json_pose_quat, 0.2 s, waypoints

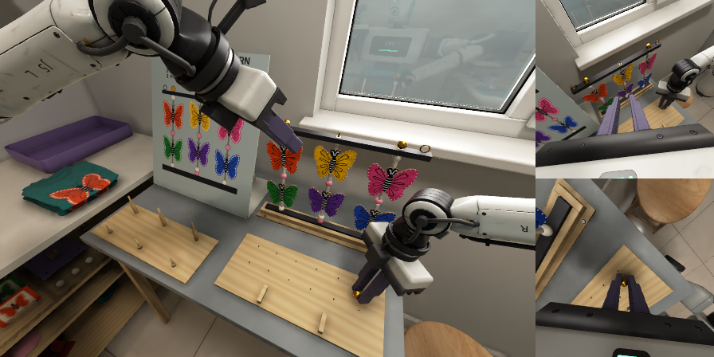R 442 -120 744, -7 16 -99, -91 -42 0, 16. L 496 80 1072, 56 -41 -72, -60 -80 0, 23. Base. Camera 154 23 1252, 77 21 -60, 26 -96 0
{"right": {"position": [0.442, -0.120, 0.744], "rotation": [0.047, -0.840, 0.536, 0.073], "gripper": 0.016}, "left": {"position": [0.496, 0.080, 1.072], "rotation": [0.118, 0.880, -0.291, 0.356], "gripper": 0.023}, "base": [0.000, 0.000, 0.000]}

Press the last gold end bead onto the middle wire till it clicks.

{"right": {"position": [0.442, -0.119, 0.749], "rotation": [0.035, -0.846, 0.529, 0.054], "gripper": 0.000}}
